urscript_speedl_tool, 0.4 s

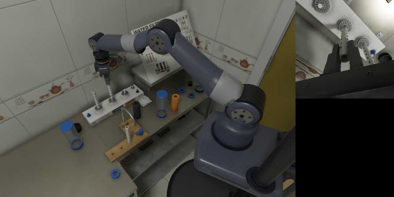R -234 636 772, 0 100 0, 17 0 -99, 17. Base. Camera 1614, -2 71 71, 100 3 0

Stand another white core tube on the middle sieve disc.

speedl(in_tool([0.002, 0.006, 0.046, 0.00, 0.00, 0.00]), a=5)
rq_move(240)
set_base([0.000, 0.000, 0.000])
